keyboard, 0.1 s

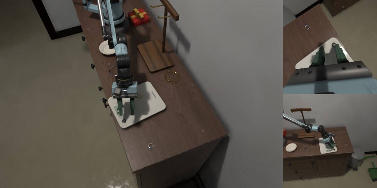R -83 785 428, 1 87 -50, -100 0 -1, 36. Camera 853, -3 84 55, 100 3 0

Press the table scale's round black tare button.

> a3 f3 s6
